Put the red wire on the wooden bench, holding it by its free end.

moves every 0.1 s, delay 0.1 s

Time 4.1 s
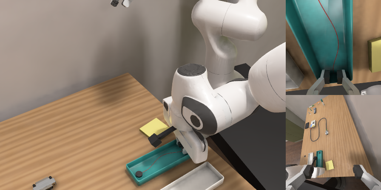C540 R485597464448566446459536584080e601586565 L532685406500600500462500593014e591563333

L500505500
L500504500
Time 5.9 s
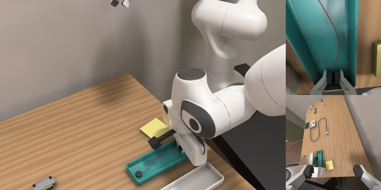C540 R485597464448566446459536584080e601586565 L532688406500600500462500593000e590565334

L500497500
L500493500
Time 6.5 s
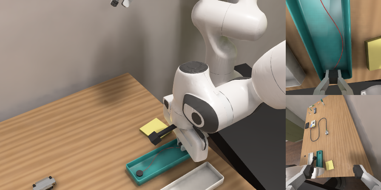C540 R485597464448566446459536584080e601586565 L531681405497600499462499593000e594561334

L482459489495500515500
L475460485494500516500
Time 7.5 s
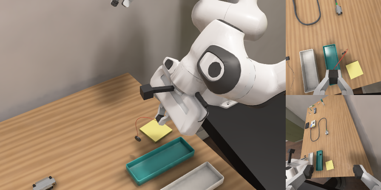C540 R485597464448566446459537584080e601586565 L512643394448584484464495593000e621548340

hold
hold
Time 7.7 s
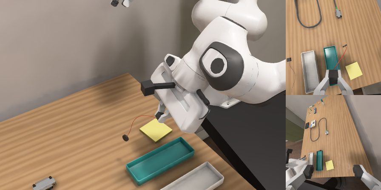C540 R485597464448566446459536584080e601586565 L512642394446583484464495593000e622547340

hold
hold
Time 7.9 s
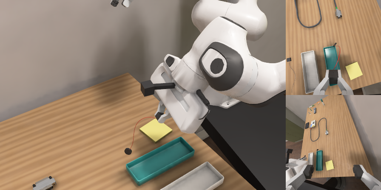C540 R485597464448566446459536584080e601586565 L512642394446583484464495593000e622547340

hold
hold
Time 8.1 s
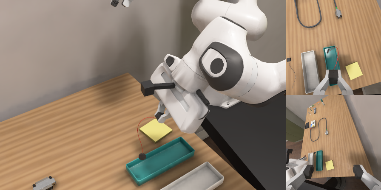C540 R485597464448566446459536584080e601586565 L512642394446583484464495593000e622547340

hold
hold
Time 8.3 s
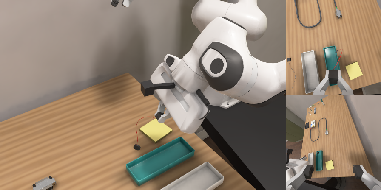C540 R485597464448566446459536584080e601586565 L512642394446583484464495593000e622547340

hold
hold
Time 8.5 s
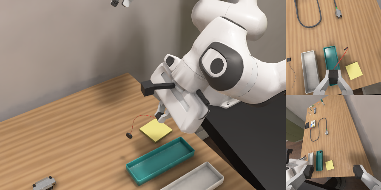C540 R485597464448566446459536584080e601586565 L512642394446583484464495593000e622547340

hold
hold
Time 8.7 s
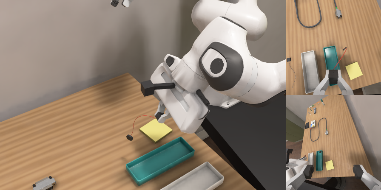C540 R485597464448566446459536584080e601586565 L512642394446583484464495593000e622547340

L496500500502497501500
L492500500504494501500
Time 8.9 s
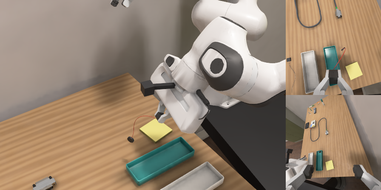C540 R485597464448566446459536584080e601586565 L512642394446583484464495593000e622547340

L486500499505493501500
L481499500505493501500
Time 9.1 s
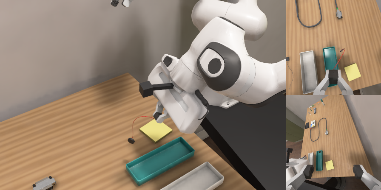C540 R485597464448566446459536584080e601586565 L510642394446583484460492591000e620548340

L473500500505493500500
L466500500505493500500
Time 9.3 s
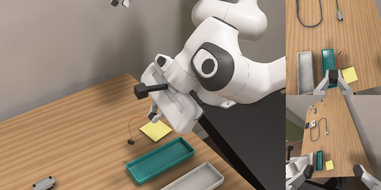C540 R485597464448566446459536584080e601586565 L506642394447583484455489589000e617549339

L459500499505493501500
L455500499504493501500e462520492
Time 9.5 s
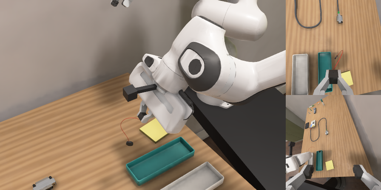C540 R485597464448566446459536584080e601586565 L499642394448584484450485586000e610551337

L452500499505493500500
L452501499505493500500
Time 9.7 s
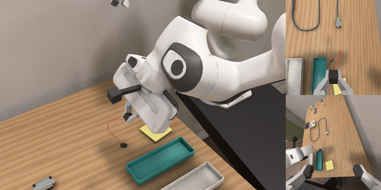C540 R485597464448566446459536584080e601586565 L489642394449584484446483582000e602556336

L457504499505493500500
L464508500505493501500
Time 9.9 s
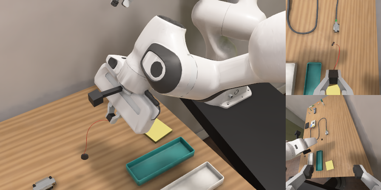C540 R485597464448566446459536584080e601586565 L479642393450585484441480578000e594561335

L470511499505493501500
L478514501505493500500
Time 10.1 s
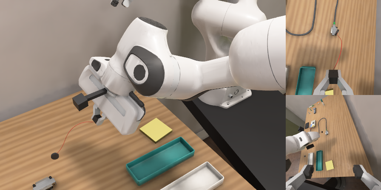C540 R485597464448566446459536584080e601586565 L471644393452586485436478574000e588567336

L489523503505494499500
L500532506505495497500
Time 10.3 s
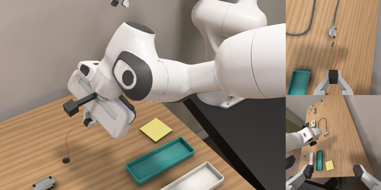C540 R485597464448566446459536584080e601586565 L465647393453587485432475569000e583571336

L507533509504496494500
L510526511504498492500
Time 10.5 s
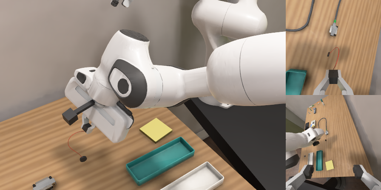C540 R485597464448566446459536584080e601586565 L465654394456589487429475565000e581575337

L513521513504499490500
L514522512503500488500e491513498
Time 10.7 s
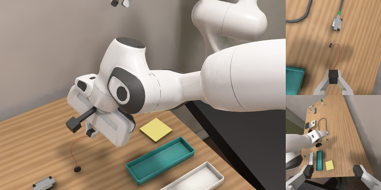C540 R485597464448566446459536584080e601586565 L467660397462592489426477563000e579577337

L515525513504500488500
L516527513504500488500
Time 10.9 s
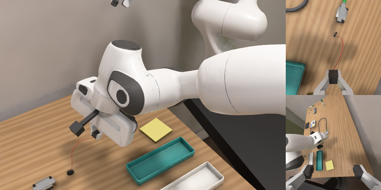C540 R485597464448566446459536584080e601586565 L470664399470595491424482563000e577580337

L519529515504500488500
L522531516504500488500
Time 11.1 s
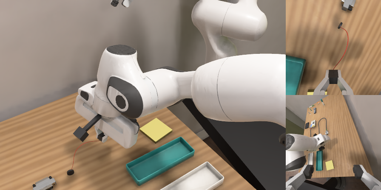C540 R485597464448566446459536584080e601586565 L474670402479598493423487562000e575583337

L524531516503500489500
L525529515503500490500
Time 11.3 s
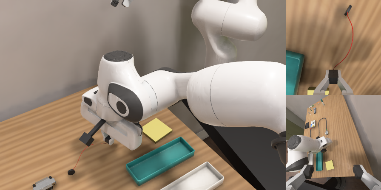C540 R485597464448566446459536584080e601586565 L478677406488599496422493562000e573586338

L521522513503500493500
L514514508502500496500
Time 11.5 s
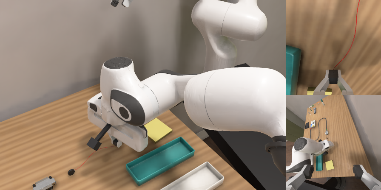C540 R485597464448566446459536584080e601586565 L484683409496600498421498562000e572589339

L509508506
L506505504500500499500
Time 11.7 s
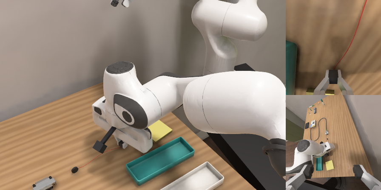C540 R485597464448566446459536584080e601586565 L487687411499600500421499562000e571590339

hold
L501501500
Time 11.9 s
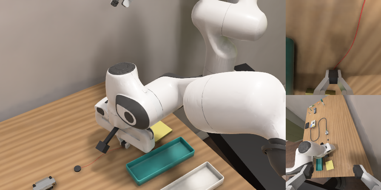C540 R485597464448566446459536584080e601586565 L489688412499600500421500562000e571590339

hold
L500500500
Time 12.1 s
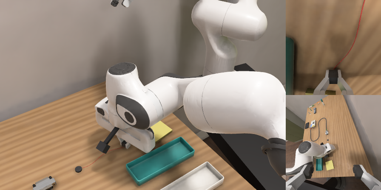C540 R485597464448566446459536584080e601586565 L489688412499600500421500562000e571590339

hold
L500500500500500500520
hold
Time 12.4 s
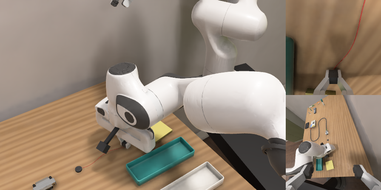C540 R485597464448566446459536584080e601586565 L489688412500600500421500562000e571590339

hold
hold
hold
